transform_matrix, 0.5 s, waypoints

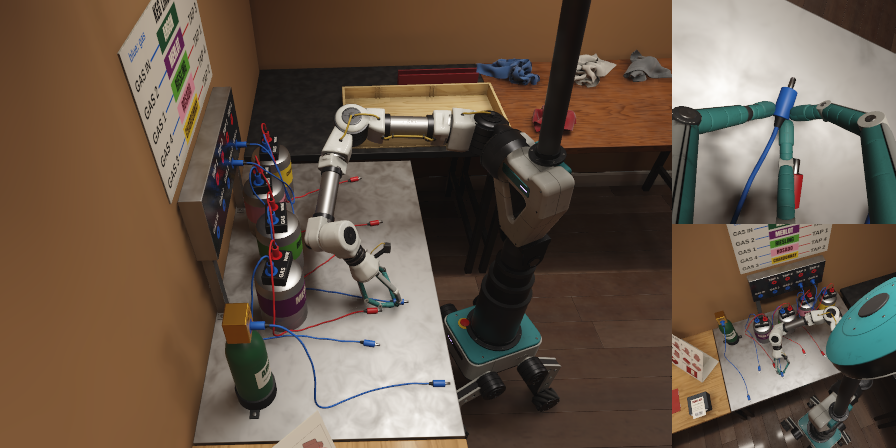R 434 27 12, -46 25 -85, 47 88 1, 11, tips 0 -16 199, 8 8 197, -6 6 197. Base. Camera 848 792 1181, -22 -68 -70, -94 33 -2
matrix: -0.750 0.471 -0.464 0.434 0.397 0.882 0.253 0.027 0.529 0.005 -0.849 0.012; gripper: 0.011; thumb: 0.000 -0.016 0.199; index: 0.008 0.008 0.197; middle: -0.006 0.006 0.197
base: 0.000 0.000 0.000

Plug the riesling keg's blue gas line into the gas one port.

matrix: -0.750 0.462 -0.473 0.434 0.392 0.887 0.245 0.027 0.533 -0.001 -0.846 0.009; gripper: 0.000; thumb: 0.000 0.003 0.192; index: -0.005 -0.007 0.190; middle: 0.008 -0.007 0.190
